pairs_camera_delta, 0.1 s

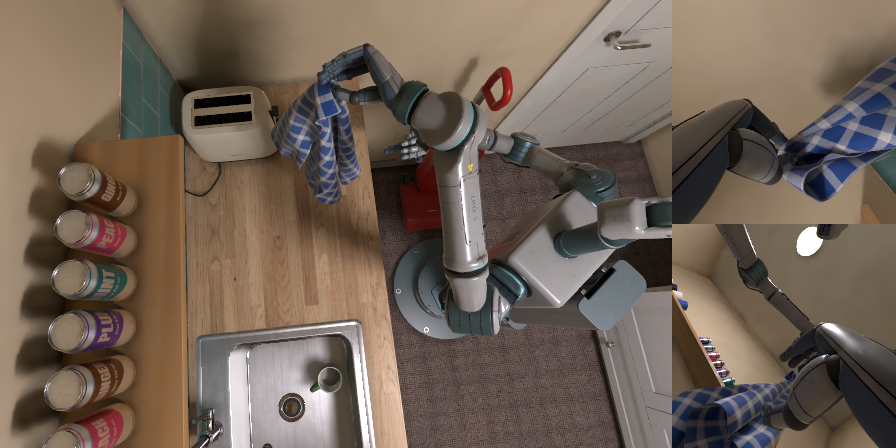R 160 -189 991, -87 32 -37, 46 28 -84, 58, tips 15 11 122, 21 84 123, 4 85 123, -13 85 119, -28 86 105. L -12 -234 628, -96 5 28, 1 99 -17, 0, tips 18 -44 121, 21 -58 122, 3 -48 123, -13 -48 119, -28 -50 106. Camera 1358, 0 -22 -98

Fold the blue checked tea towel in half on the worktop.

R: position x=-5 y=+2 z=-3 rotation rx=-8.5 ry=-3.4 rz=-1.3 thumb thumb_x=+0 thumb_y=+0 thumb_z=+0 index index_x=+0 index_y=+1 index_z=+0 middle middle_x=+0 middle_y=+0 middle_z=-1 ring ring_x=+0 ring_y=+0 ring_z=+0 | L: position x=+3 y=-1 z=-9 rotation rx=-0.5 ry=-1.5 rz=+0.3 thumb thumb_x=+2 thumb_y=-30 thumb_z=-19 index index_x=-1 index_y=+15 index_z=-5 middle middle_x=+3 middle_y=+10 middle_z=-5 ring ring_x=+0 ring_y=-1 ring_z=+0
